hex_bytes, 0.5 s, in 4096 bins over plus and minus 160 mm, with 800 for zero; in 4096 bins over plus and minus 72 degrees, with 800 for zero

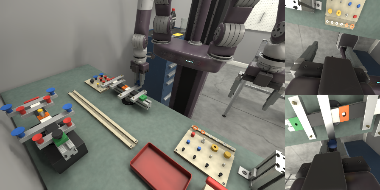R -8 396 642, 0 100 1, -76 0 65, 29. L 382 283 355, 0 100 -1, -75 1 66, 94. Base. Camera 501, 2 61 79, 100 -3 0

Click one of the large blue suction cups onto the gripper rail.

8127FA774800800800FFF814801807800800800000800800800
